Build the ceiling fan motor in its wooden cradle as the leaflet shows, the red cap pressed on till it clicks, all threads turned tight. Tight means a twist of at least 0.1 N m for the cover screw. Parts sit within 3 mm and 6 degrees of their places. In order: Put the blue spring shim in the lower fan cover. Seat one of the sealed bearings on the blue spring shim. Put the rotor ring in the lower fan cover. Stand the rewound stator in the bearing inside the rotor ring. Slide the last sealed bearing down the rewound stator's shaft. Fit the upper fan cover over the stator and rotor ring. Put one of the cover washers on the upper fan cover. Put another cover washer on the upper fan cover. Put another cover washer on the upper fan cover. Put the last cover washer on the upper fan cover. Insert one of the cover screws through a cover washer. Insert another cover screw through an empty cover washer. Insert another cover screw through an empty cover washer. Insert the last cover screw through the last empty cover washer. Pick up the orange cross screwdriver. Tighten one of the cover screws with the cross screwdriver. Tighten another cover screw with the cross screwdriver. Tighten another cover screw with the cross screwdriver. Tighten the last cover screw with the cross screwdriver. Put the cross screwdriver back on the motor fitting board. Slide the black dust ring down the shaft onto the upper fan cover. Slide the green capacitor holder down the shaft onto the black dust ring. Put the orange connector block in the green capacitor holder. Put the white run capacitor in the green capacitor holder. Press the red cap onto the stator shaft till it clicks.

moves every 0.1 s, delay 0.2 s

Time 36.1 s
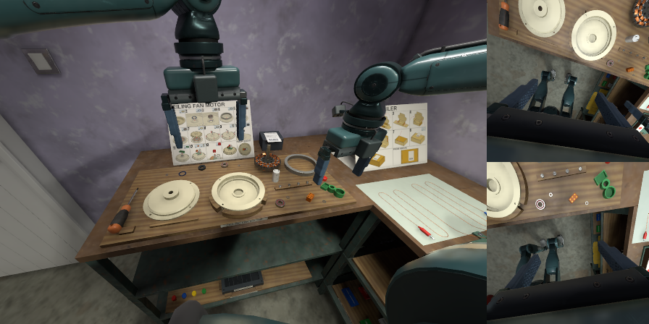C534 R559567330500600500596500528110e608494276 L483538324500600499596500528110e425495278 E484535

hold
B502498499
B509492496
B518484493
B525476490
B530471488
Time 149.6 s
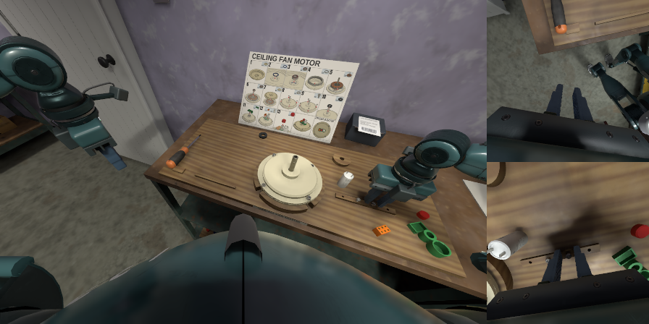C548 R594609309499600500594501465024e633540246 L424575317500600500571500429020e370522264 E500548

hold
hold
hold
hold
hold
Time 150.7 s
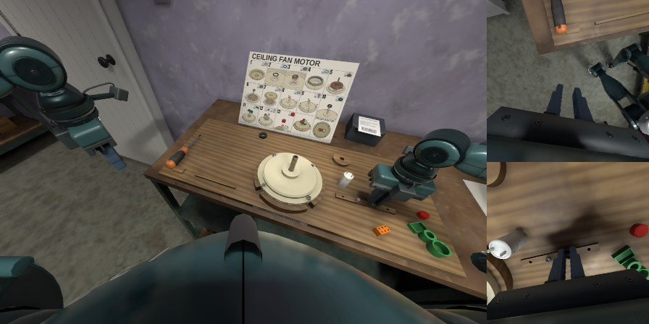C548 R594608309500600500593500464010e633540246 L424575317500600500571500429020e370522264 E500548

R472471523499517500500e492505539
R470476525500518500500e489503541
R471486525500518500500e487507539
R470496525500518500500e484509539
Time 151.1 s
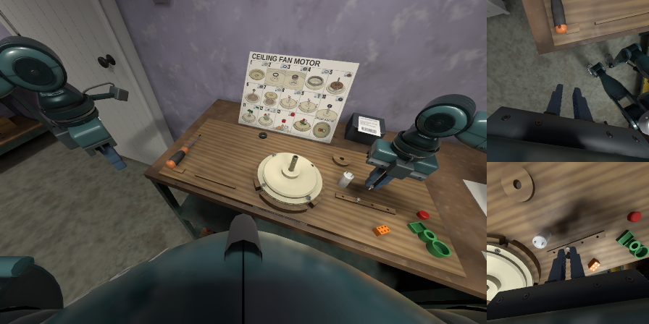C548 R586594316500600500586500449010e631542256 L424575317500600500571500429020e370522264 E500548

R471502525500518500500
R470504526500519501500
R470505525500519501500
R471506524500518500500
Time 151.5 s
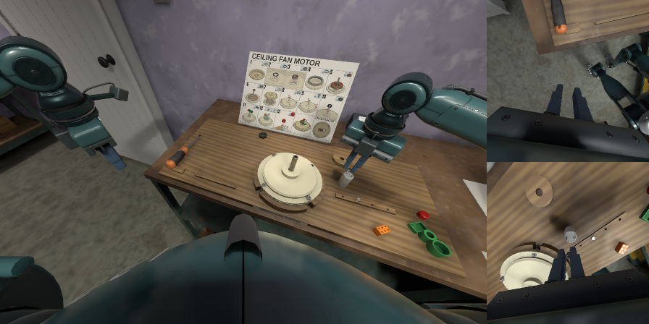C548 R573590327500600499569499428010e625545273 L424575317500600500571500429020e370522264 E500548

R475508522501515500500
R480510518501513500500
R488512511500508500500
R495513504500503500500
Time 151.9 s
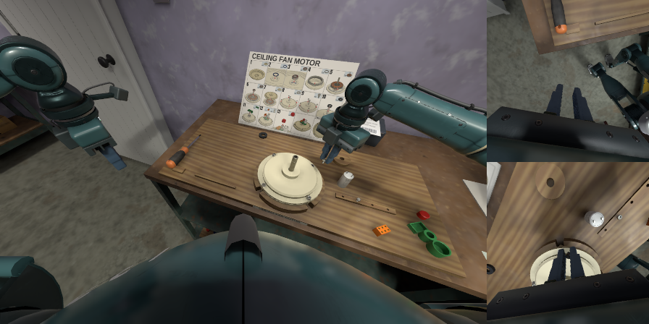C548 R561593337500600499548499412010e615548286 L424575317500600500571500429020e370522264 E500548

R498509501
hold
hold
hold
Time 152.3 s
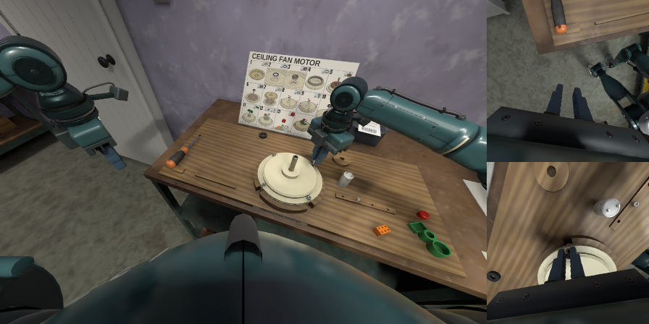C548 R557598340500600500541500409010e612550289 L424575317500600500571500429020e370522264 E500548

hold
R500501499
R500503499501500500500
R500505499
R500506499
R500506499
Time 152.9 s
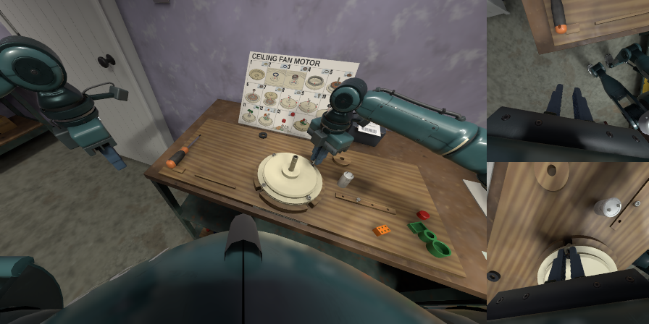C548 R557598340500600500542500409010e613551289 L424575317500600500571500429020e370522264 E500548

R500506500
R500506500
R500506500
hold
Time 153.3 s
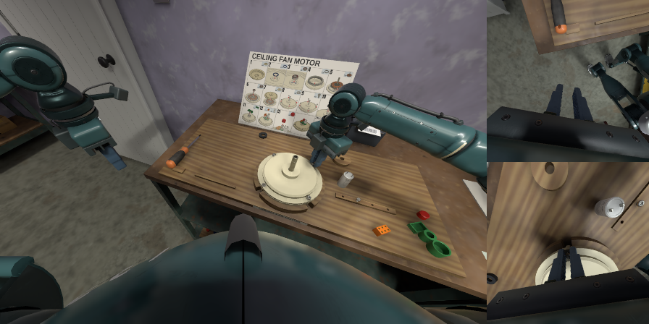C548 R557601339500600500542500409010e613552288 L424575317500600500571500429020e370522264 E500548

R500500500
hold
hold
hold
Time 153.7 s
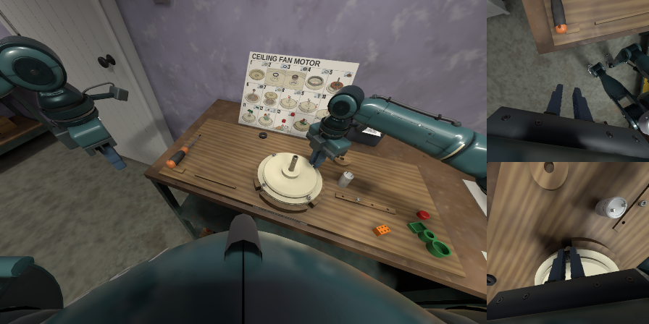C548 R557602340500600500542501409010e613552288 L424575317500600500571500429020e370522264 E500548

hold
hold
R500500500500500500514
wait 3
R501496499
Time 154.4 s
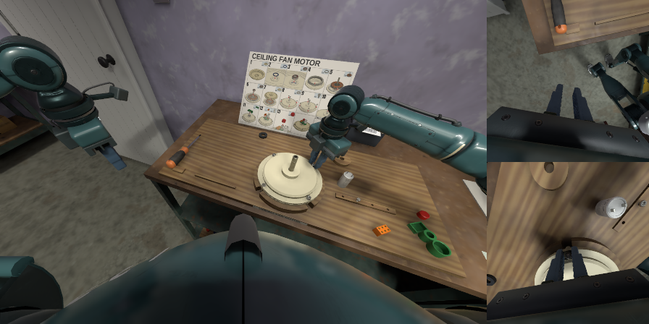C548 R557602339500600501542501409020e613552288 L424575317500600500571500429020e370522264 E500548

R503486496
R510479489
R521482476
R530488466
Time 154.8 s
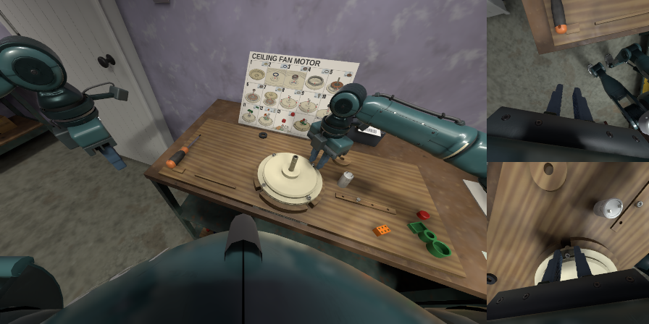C548 R558599339500600500542500409024e613551288 L424575317500600500571500429020e370522264 E500548

R533493462
R533497462
R533502462
R530510466
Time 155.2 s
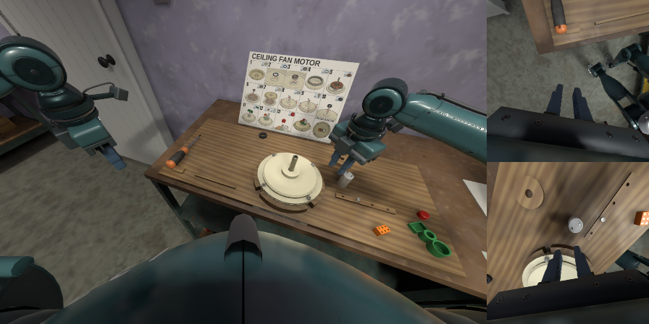C548 R569593326500600501542501409024e624547274 L424575317500600500571500429020e370522264 E500548

R521520476
R512525487
R505522494
R502514498
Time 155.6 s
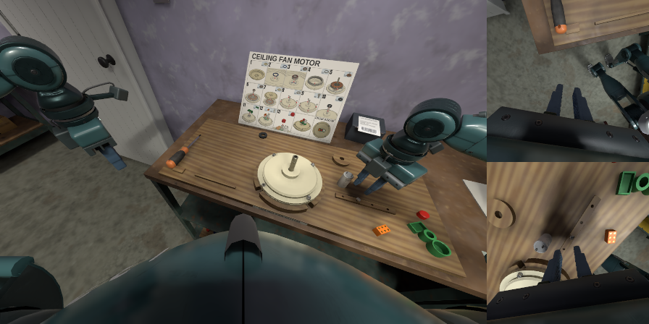C548 R581597312499600501542501409024e631543255 L424575317500600500571500429020e370522264 E500548

hold
R500501501
hold
hold
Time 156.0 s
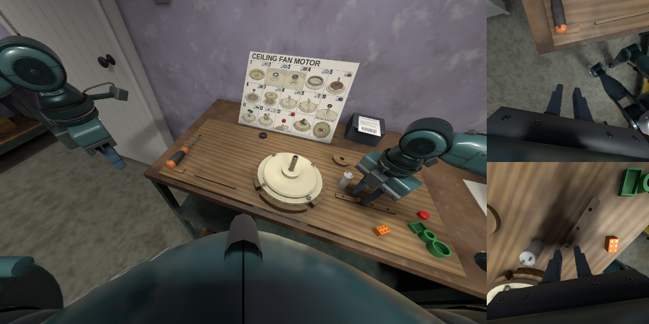C548 R583604310499600500542500409024e632543253 L424575317500600500571500429020e370522264 E500548

R500500500
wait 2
R500507500500501499500
R500513500
R500513500
R500509500
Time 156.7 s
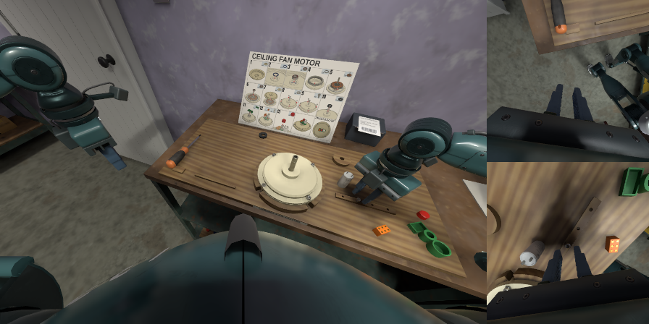C548 R583605310500600500541500409024e632544253 L424575317500600500571500429020e370522264 E500548

R500505500
R500502499
hold
hold
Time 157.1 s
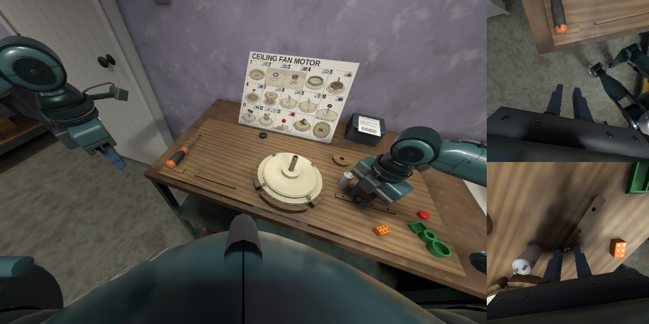C548 R583609310500600500541500409024e632545254 L424575317500600500571500429020e370522264 E500548

R500500500499500500476
hold
hold
hold
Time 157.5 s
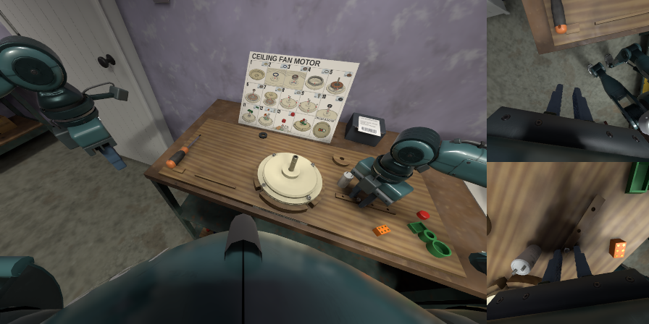C548 R583609310500600500541500409019e632545254 L424575317500600500571500429020e370522264 E500548

hold
hold
R499488500
R495476501
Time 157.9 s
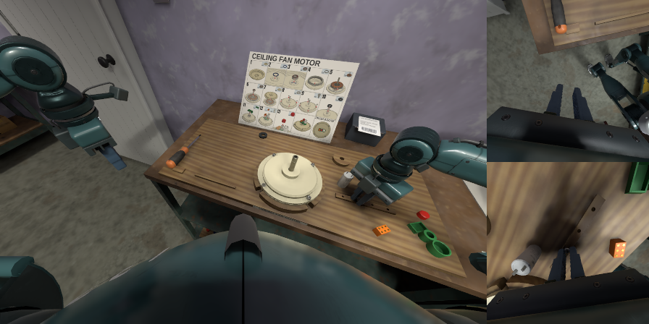C548 R583609310500600499541499409010e632545254 L424575317500600500571500429020e370522264 E500548

R481472502
R466475504e492504528
R457480506e486507539
R453485507e482507544
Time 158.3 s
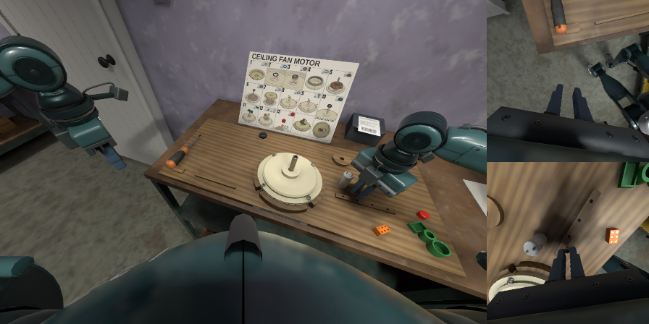C548 R577600311500600500541500409010e631545257 L424575317500600500571500429020e370522264 E500548

R450489507
R450492507
R450494507
R450496507501499501500
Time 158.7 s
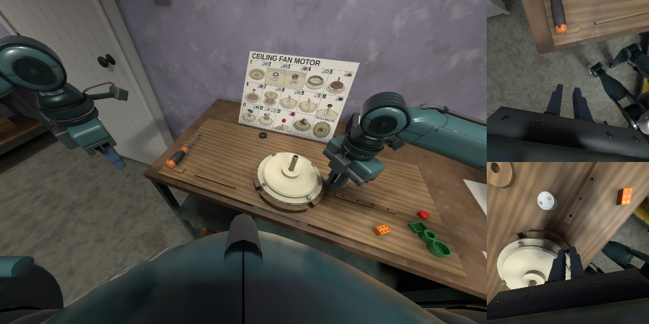C548 R557594314501600499541499409010e623547275 L424574317500600500571500429020e370522264 E500548

R450498506
R450499506
R450501507
R452503507
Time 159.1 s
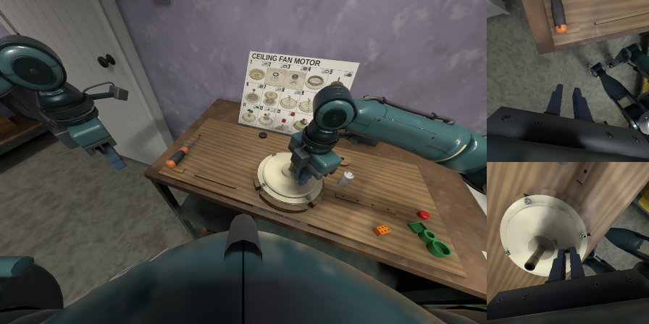C548 R535592316500600500542500409010e608551293 L424574317500600500571500429020e370522264 E500548

R459506505
R468509504
R481512503
R492512501
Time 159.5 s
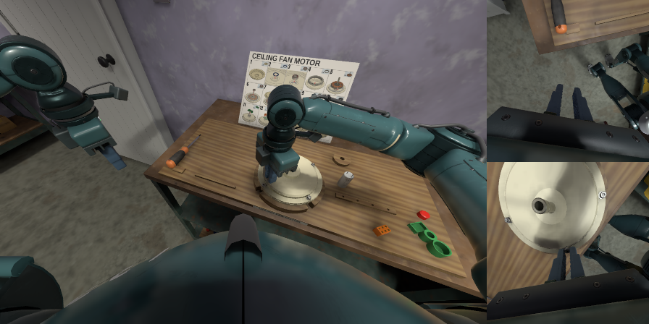C548 R516594319501600500542500409010e590553305 L424575317500600500571500429020e370522264 E500548

R499508500e499499500
Re501498500
hold
hold
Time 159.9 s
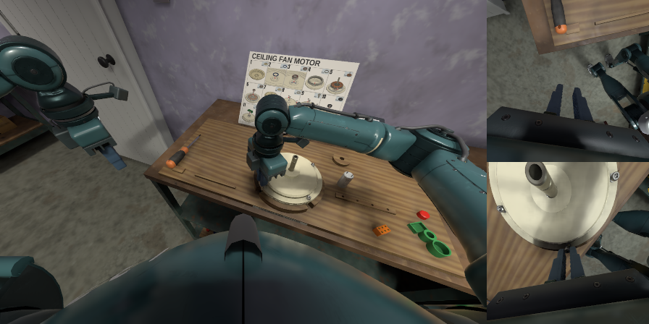C548 R512598320500600501542500409010e586555307 L424575317500600500571500429020e370522264 E500548

hold
R500501500
R501503499
R501505499
R501505499
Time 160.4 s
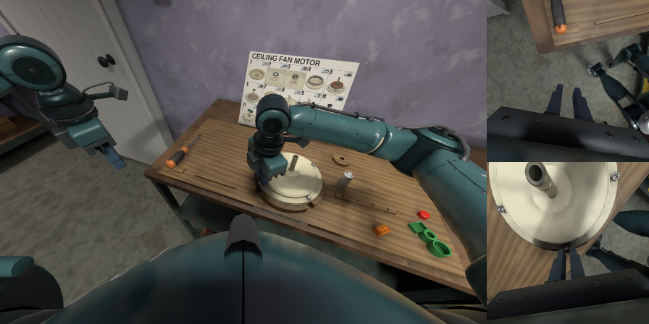C548 R512598320500600501542500409010e586555307 L424574317500600500571500429020e370522264 E500548

R500504500
hold
R500502501
R500504500
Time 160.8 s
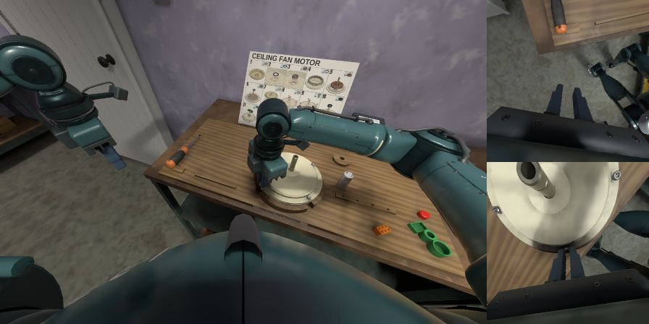C548 R513600319500600500542500409010e586556306 L424574317500600500571500429020e370522264 E500548

R500506500
R500506500
hold
R500500500
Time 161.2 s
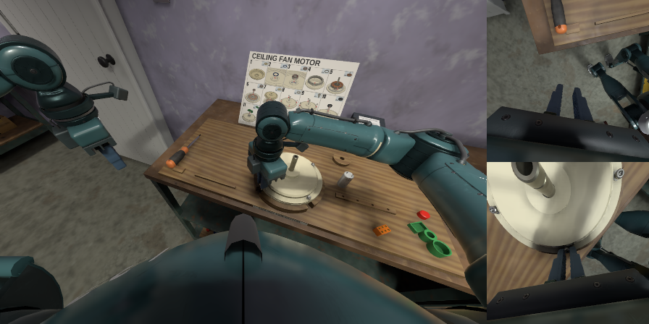C548 R513601319500600500542500409010e586557306 L424574317500600500571500429020e370522264 E500548

hold
hold
hold
hold
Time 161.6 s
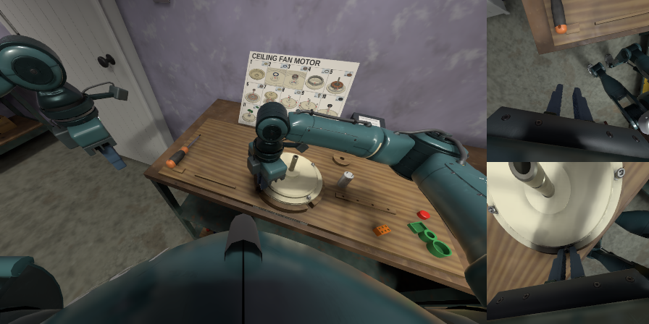C548 R513601319500600500542500409010e586557306 L424574317500600500571500429020e370522264 E500548

hold
R500500501500500500510
hold
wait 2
R501494499
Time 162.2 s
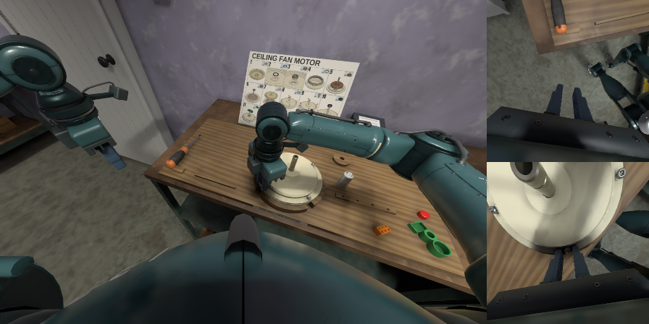C548 R513602319500600500542500409020e586557306 L424574317500600500571500429020e370522264 E500548

R503483499
R511472500
R525466500e523471495
R535465499e534461489
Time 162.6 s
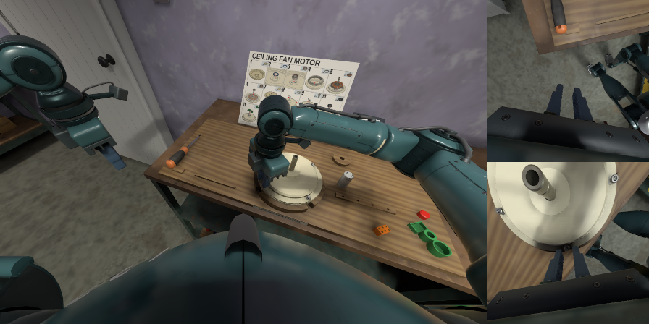C548 R514597319500600501542500409020e587555306 L424574317500600500571500429020e370522264 E500548

R540466498e536464483
R542471498e535476478
R547477499
R550486499
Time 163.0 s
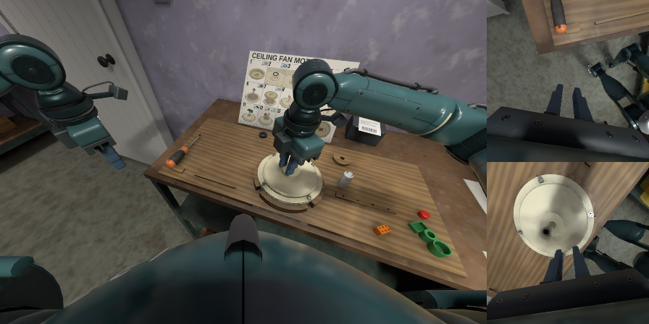C548 R529582319500600501541501409020e599541302 L424574317500600500571500429020e370522264 E500548

R552492499
R552496498
R552498498
R553498499
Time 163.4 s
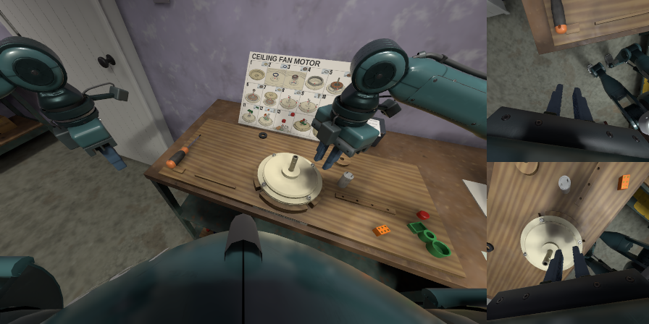C548 R551576318500600500541500409020e615538288 L424575317500600500571500429020e370522264 E500548

R553498499
R552497499
R552497498
R549498498
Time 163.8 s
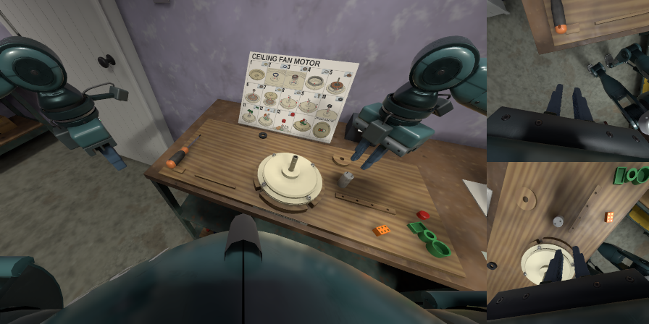C548 R573576318500600500541500409020e626538270 L424575317500600500571500429020e370522264 E500548

R543498499
R534498499
R523499499
R514500500
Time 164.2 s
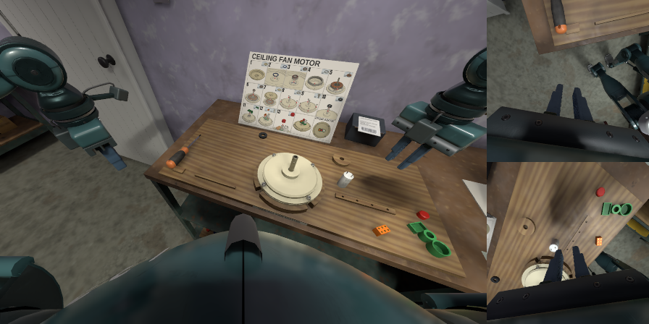C548 R593574317500600500541500409020e632538256 L424575317500600500571500429020e370522264 E500548

hold
R501500500
hold
hold
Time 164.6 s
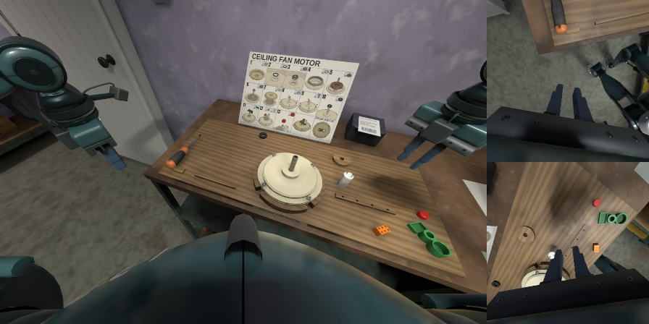C548 R598574317500600500541500409020e632537252 L424575317500600500571500429020e370522264 E500548

B500500497
B500500485
B500500468
B500500452
B500500441
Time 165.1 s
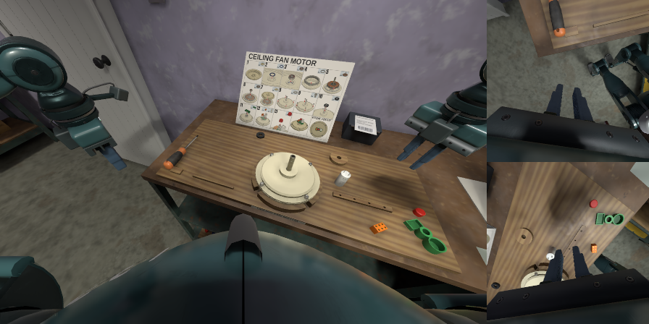C548 R598574317500600500541500409020e632537254 L424575317500600500571500429020e370522262 E500548

B500500435
B500500434
B500500439
B500500449
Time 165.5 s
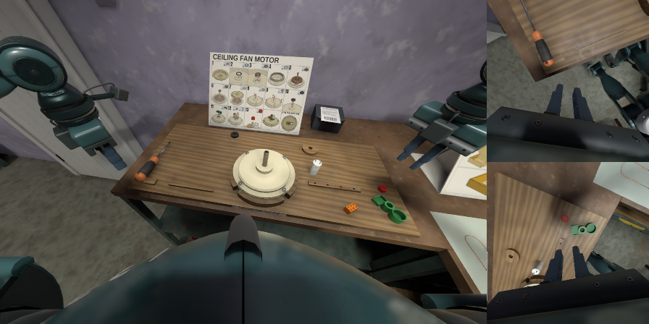C548 R598574317500600500541500409020e632537255 L424575317500600500571500429020e369522261 E500548

B500500464
B500500481
hold
hold
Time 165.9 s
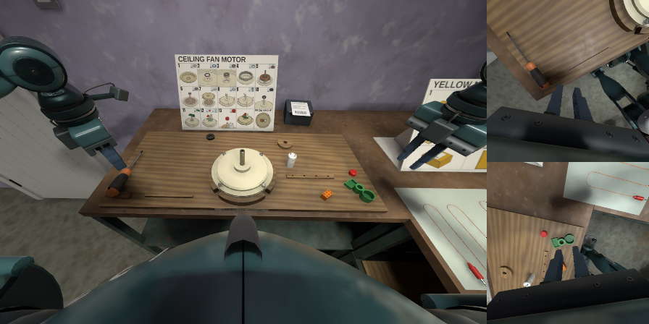C548 R598574317500600500541500409020e632537253 L424575317500600500571500429020e370522263 E500548

hold
hold
L500500500500502500528
L496503503500510500500
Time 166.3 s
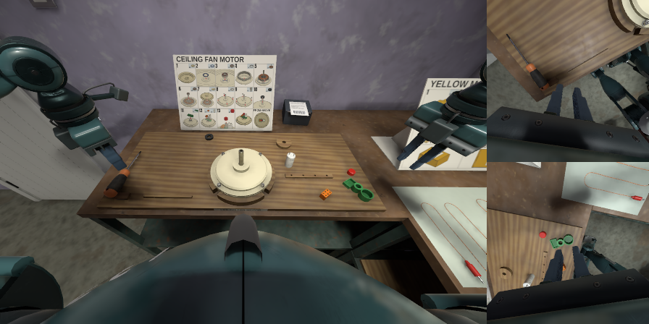C548 R598574317500600500541500409020e632537252 L424575317500600500571500429020e370522264 E500548

L492507506500521500500
L488510508500532500500
L486511510500539501500
L485512510500542501500
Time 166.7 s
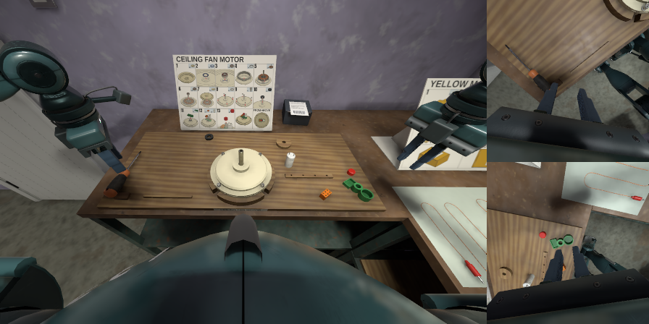C548 R598574317500600500541500409020e632537252 L422577319500600500554500416043e370523264 E500548

L485513511500543500500e499503499
L485513511500543500500e499503499
L484512511500543501500e500503501
L484512511500544501500e500503501
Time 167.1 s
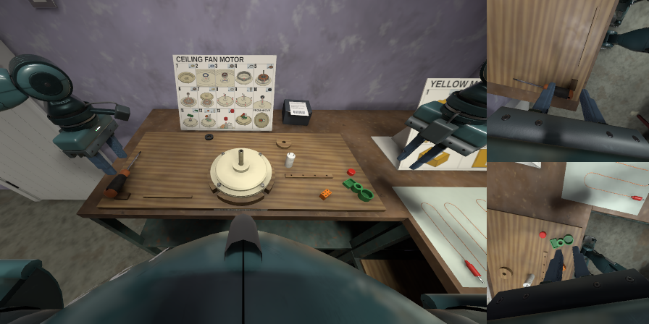C548 R598574317500600500541500409020e632537252 L415582323500600499494499400048e369526264 E500548

L485512511500543500500e500503501
L485513510500543500500e500503501
L485513510500543500500
L485512511500543500500
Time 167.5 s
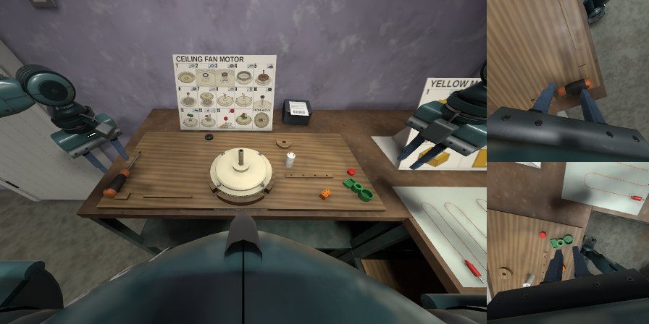C548 R598574317500600500541500409020e632537252 L409587328500600499435500424048e369527264 E500548

L486512511500542500500
L487511509501538500500
L489510507501531500500
L493511505500520501500
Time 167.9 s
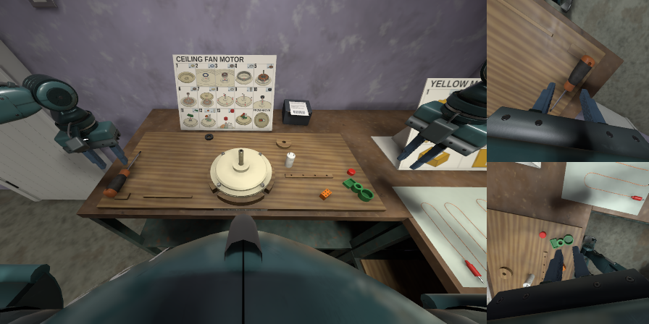C548 R598574317500600500541500409020e632537252 L402593333500600499403500476048e370529265 E500548

L497512503500511501500
L499509501
hold
hold
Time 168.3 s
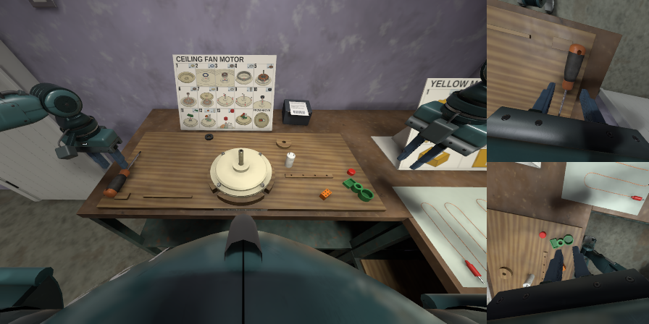C548 R598574317500600500541500409020e632537252 L400598335500600500400500502048e370530266 E500548

hold
hold
L497509500
L495518501500499499500e501502503
L496523501e502501505
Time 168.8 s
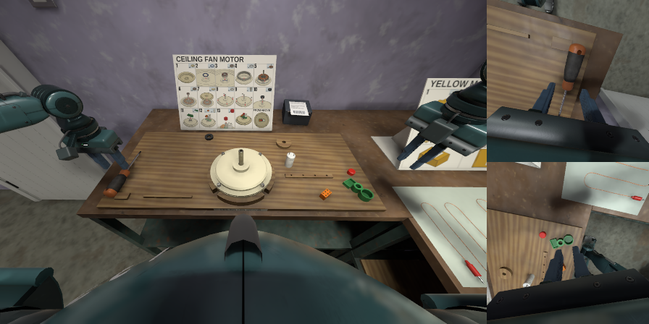C548 R598574317500600500541500409020e632537252 L400598335500600500400500502048e370531266 E500548

L499522501500500500500
L500518500
L500513500
L500507500
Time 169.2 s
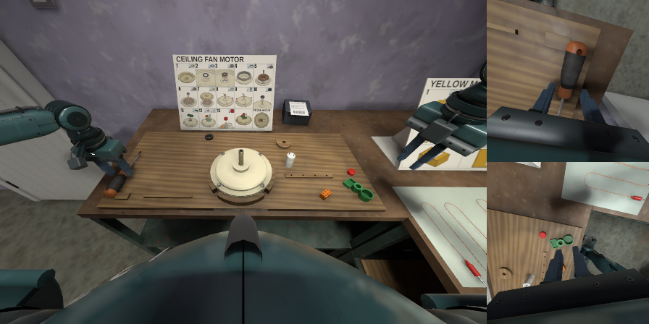C548 R598574317500600500541500409020e632537252 L398608335500600500400500502048e371532268 E500548

hold
hold
L500500500500500500460
L500500500500500500460
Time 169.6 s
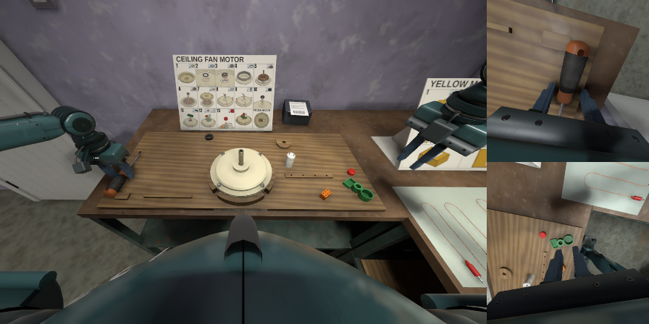C548 R598574317500600500541500409020e632537252 L398610335500600500400500501048e371533269 E500548

L500500500500500500460
L500500500500500500466
hold
hold
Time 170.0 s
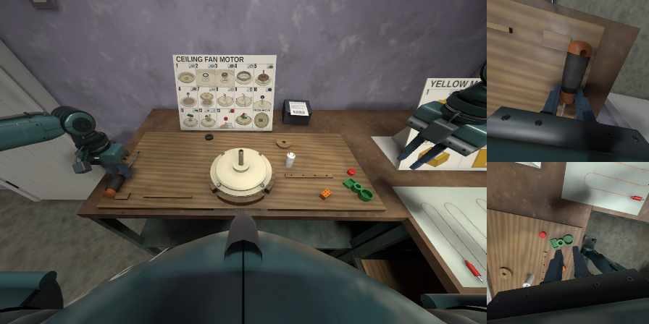C548 R598574317500600500541500409020e632537252 L398610335500600500400500502027e371533269 E500548

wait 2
R500500500500500500535 L503487501499498500500
L509474501498496500500
L524468502495489499500
L540470502492482499500
